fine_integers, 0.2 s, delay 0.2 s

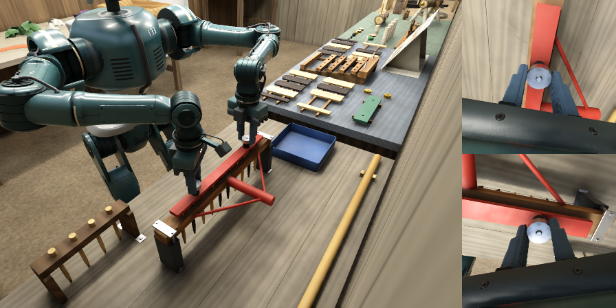R 517 -127 200, 0 0 -100, 55 -83 0, 29. L 477 110 201, 0 1 -100, 100 8 0, 31. Base. Camera 953 -438 702, -56 56 -61, 71 70 -1
51723,-12672,19984,-30061,-9016,-72,2888,47710,10992,20087,-21204,-23071,-76,3096,0,0,0

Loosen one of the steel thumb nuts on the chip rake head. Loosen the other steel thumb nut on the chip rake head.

51722,-12712,19974,-31341,-1977,-77,4087,47677,11000,20065,-25563,-18113,-91,4096,-16,-23,-1
